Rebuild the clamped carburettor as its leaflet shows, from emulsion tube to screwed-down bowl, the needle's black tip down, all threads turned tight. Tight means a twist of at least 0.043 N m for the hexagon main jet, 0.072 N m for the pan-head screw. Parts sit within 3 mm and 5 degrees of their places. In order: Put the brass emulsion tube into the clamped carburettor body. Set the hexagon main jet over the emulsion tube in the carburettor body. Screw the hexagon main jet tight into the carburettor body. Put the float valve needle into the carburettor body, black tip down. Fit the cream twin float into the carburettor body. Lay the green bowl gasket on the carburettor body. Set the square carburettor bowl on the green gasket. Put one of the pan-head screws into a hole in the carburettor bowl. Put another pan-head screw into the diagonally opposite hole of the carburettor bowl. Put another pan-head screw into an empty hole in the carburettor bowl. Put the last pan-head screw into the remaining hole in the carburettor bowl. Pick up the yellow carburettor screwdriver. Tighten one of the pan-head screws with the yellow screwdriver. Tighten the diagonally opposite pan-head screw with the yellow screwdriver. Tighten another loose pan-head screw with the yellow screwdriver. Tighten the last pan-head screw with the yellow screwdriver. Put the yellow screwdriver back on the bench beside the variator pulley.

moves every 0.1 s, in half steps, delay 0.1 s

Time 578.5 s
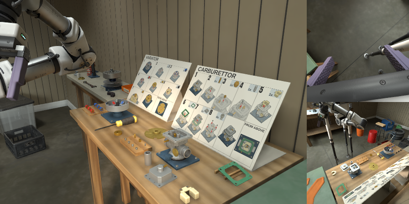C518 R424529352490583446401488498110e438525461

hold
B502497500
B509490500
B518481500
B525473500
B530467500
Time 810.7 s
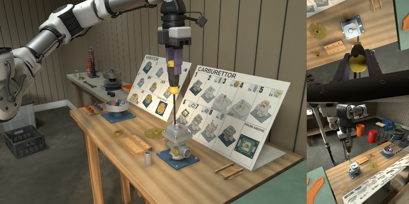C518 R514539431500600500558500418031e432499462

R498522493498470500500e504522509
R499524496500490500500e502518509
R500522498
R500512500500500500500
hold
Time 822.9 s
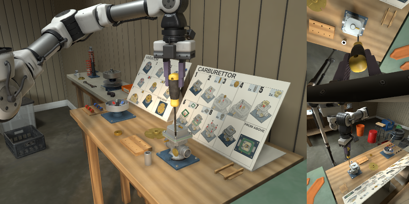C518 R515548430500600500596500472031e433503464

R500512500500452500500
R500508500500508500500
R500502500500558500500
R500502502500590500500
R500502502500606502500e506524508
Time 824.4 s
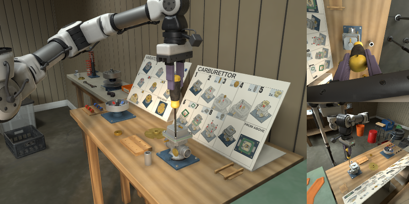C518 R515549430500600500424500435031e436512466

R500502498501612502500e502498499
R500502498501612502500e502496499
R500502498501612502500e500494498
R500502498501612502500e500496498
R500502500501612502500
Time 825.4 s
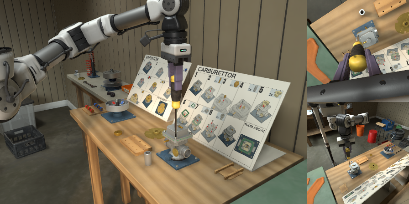C518 R515549429500600500491500600031e436513466

R500496500500550502500
R500490500500488500500
R500490500500436500500
R500494500500404500500
R501498502500390498500e491476494
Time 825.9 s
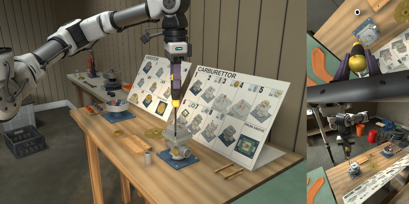C518 R515548430500600500473500596031e436509465

R501500502499388498500
R501500502499388498500
R500498502498388500500
R500498500498388500500e499492498
R500500502500386500500
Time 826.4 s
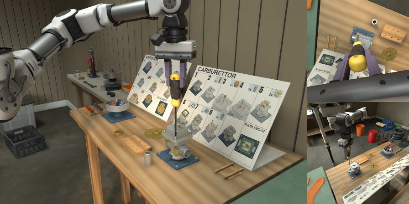C518 R516548430500600500403500526031e433503464

R500500502500386500500e500502502
R498498501500388498500e498500501
R498500500499388498500e499510504
R498500501498388500500
R500500502498388500500e498498500
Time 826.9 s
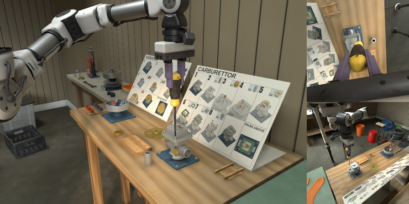C518 R515548430500600500429500429031e433503464

R498498500500388498500e500498500
R499500498500388498500e501506502
R498500500500386500500e500500500
R498500500498386500500e500504502
R498500500498388500500e500500500
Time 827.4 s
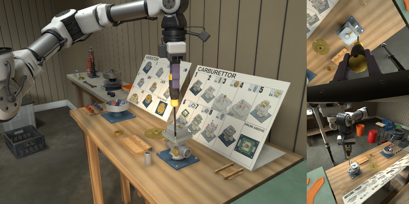C518 R515548430500600500526500403031e433503464

R498500500500388500500e500502502
R500498498500388498500e500498500
R500500498500388498500e497492497
R500500500498392500500e500502500
R500506500498416500500
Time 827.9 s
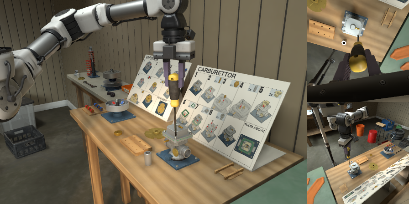C518 R515548430500600500596500472031e432503464

R500510498500446500500
R500508498500474500500
R500502500
hold
hold
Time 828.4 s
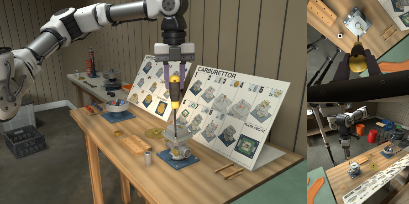C518 R515549430500600500600500497031e432502464

R500502500500534500500
R500502500500568500500
R500502500500592500500e511538513
R500502502500606502500
R500502502500612502500
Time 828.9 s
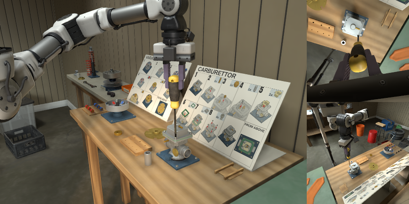C518 R515549430500600500585500447031e433506465

R500502500500614502500
R500502500501614502500e504510501
R502502500500612502500
R501502502500612502500e501508502
R502502500500614502500e498494500
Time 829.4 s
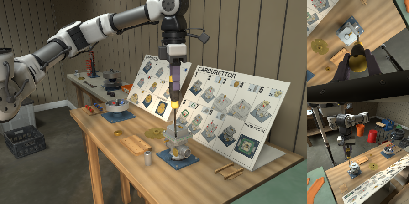C518 R515549430500600500487500401031e436512467

R500502500501612502500
R500502498502612500500e500496498
R502502500501612502500e502498499
R502502500500612502500e504506501
R500502500501612502500e502498499
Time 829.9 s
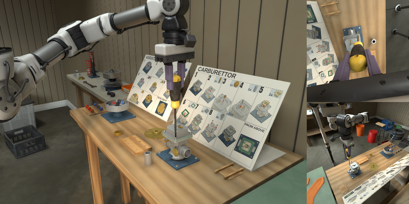C518 R516549430500600500408500461031e436512467

R500502498501614502500
R500502498501614502500e502500499
R500502498501612502500e499492498
R498502500501612502500
R499502498501612502500e500500500
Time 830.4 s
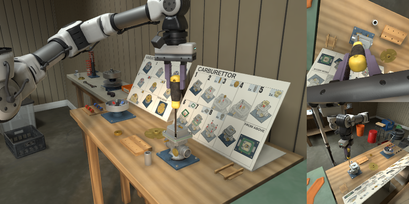C518 R516549430500600500414500551031e436512466

R500502500501612502500e500498500
R498502500501612502500e502504500
R498502500501614502500e498498500
R498500500501604502500
R500496500500550500500
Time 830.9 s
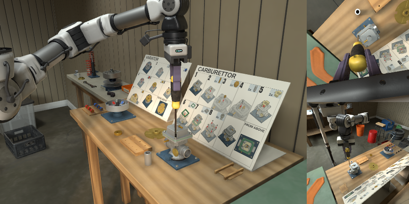C518 R515549430500600500509500600031e436513467

R500490500500488500500
R502490500500434500500e494470492
R502494500500402500500e490462491
R502498500500390500500e491474494
R500500502499388498500
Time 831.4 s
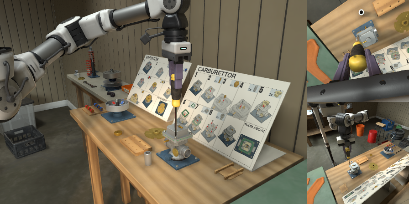C518 R516548430500600500454500589031e435507465

R500500502499388498500
R500498502498388500500
R500498502498388500500e499492498
R500500502500388500500e500498500
R500500502500388500500e501508502
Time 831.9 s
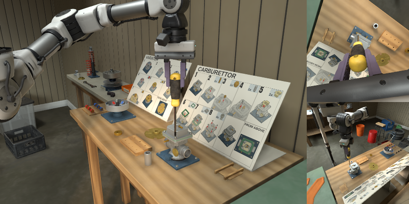C518 R515548430500600500400500505031e433503464

R500500500500388498500
R500500500499388498500e498500500
R498498501499388498500e498500501
R498500501498388500500e499506504
R498500501500386500500e500500500
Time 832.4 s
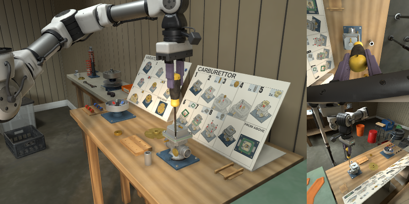C518 R515548430500600500445500416031e433503464

R498500500500386500500e502504500
R498498500500388500500e500500500
R498500500499388498500e496492499
R499500498500388498500e498498500
R499500498500388500500e498498500
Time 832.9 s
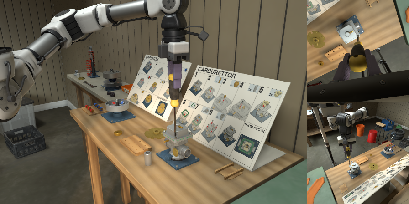C518 R515548430500600500545500411031e432503464

R500500498498388500500e500498498
R500498500499386498500e501504502
R500500498500392498500e500500500
R500506498500418500500e503510503
R500510500500452500500e504520507
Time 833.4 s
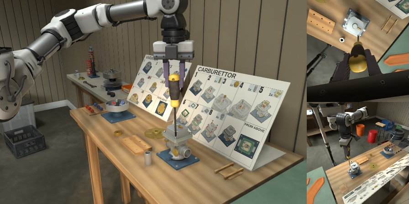C518 R515549430500600500599500485031e433503464

R500508500500506500500
R500504502500556500500
R500502502500590500500e505518505
R500502502501606502500
R500502500501614502500
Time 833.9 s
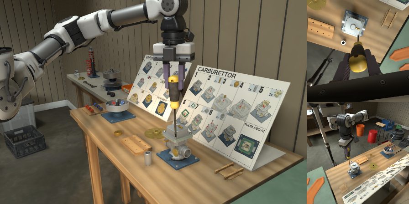C518 R515549430500600500579500439031e434509466

R500502500501614502500
R501502502500612502500e504506501
R501502502500612502500
R500502500500612502500e504508501
R500502500501614502500e502500499
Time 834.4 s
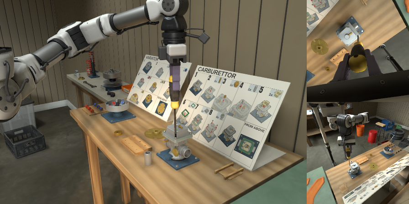C518 R515550430500600500487500401031e436513467

R502502500501614502500e497488497
R502502500500612502500
R502502500501612502500e502498499
R500502500501612502500e500496498
R500502498501612502500
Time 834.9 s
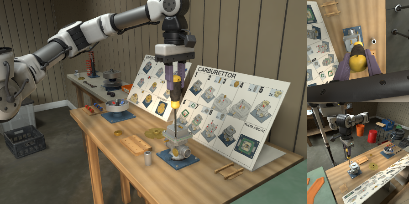C518 R516550430500600500412500452031e436512466

R500502498501612502500e502498499
R500502498501614502500e500498500
R500502500502614500500e502504500
R500502498502612500500e500496498
R500502500501612502500
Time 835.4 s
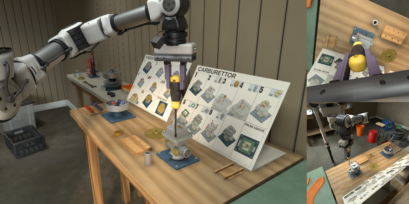C518 R516550430500600500420500560031e436512466

R498502500502612500500e496492499
R498502500502612500500e498494500
R499502498502612500500
R500502498501606502500
R500502500501568502500
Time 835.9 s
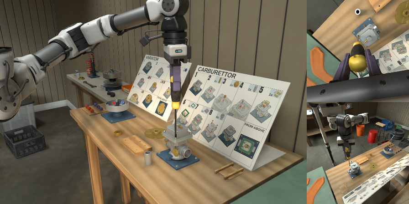C518 R515550429500600500510500600031e437515467

hold
hold
R500502500500500500500
hold
R500500500500496500500
R500496500500482500500
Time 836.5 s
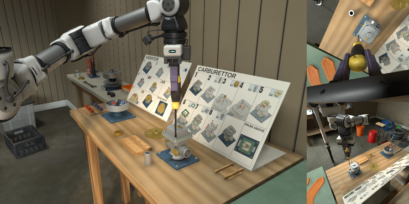C518 R515550429500600500521500598031e437516467

R502490500500462500500
R502490500500430500500
R502494500500404500500
R501498502499390498500e485464492
R500500502499388498500
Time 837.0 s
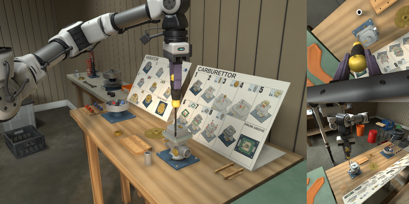C518 R516548430500600500463500593031e436509466

R500500502498388500500
R501498502498388500500
R501498502500388500500e495484495
R500498502500388498500e497490497
R500500502500388498500e498498500
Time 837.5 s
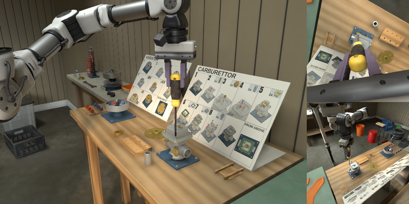C518 R516548430500600500401500515031e433503464

R498500501498386500500e498500501
R498500500498388500500e500506502
R498500501500388498500e498500501
R498500501500388498500e496494499
R498498500498386500500e498498500
